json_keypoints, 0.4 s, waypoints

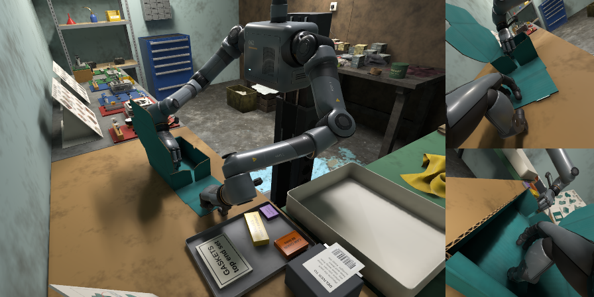R 559 -32 21, 21 5 -98, -12 99 2, 52, tips 17 13 124, 27 81 125, 6 81 125, -16 81 121. L 523 286 0, -3 -18 -98, -29 94 -17, 9, tips 18 -29 106, 26 -64 109, 6 -44 75, -13 -41 67. Base. Camera 797 856 597, -42 -76 -50, -86 50 -5
{"right": {"points": [533.8, -37.9, 137.8, 562.8, -67.7, 19.7, 554.2, 3.5, 21.4], "thumb": [17.0, 12.7, 123.8], "index": [26.6, 80.8, 124.7], "middle": [5.6, 81.1, 124.6], "ring": [-15.6, 80.6, 120.9]}, "left": {"points": [525.7, 308.0, 118.2, 518.4, 299.7, -2.2, 526.9, 272.6, 2.6], "thumb": [18.0, -28.9, 106.0], "index": [25.5, -64.3, 108.8], "middle": [5.6, -44.0, 74.9], "ring": [-13.1, -40.6, 66.5]}, "base": [0.0, 0.0, 0.000]}

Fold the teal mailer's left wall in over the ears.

{"right": {"points": [534.5, -32.9, 119.2, 563.1, -70.8, 1.9, 553.6, 8.9, 1.3], "thumb": [16.3, 12.7, 123.2], "index": [28.6, 97.3, 124.0], "middle": [5.6, 80.4, 124.6], "ring": [-15.2, 80.6, 120.9]}, "left": {"points": [529.6, 299.4, 112.3, 521.3, 290.7, -8.0, 530.0, 262.7, -3.0], "thumb": [17.3, -27.7, 107.6], "index": [25.5, -64.4, 108.8], "middle": [5.6, -44.0, 75.0], "ring": [-13.2, -40.5, 66.6]}}
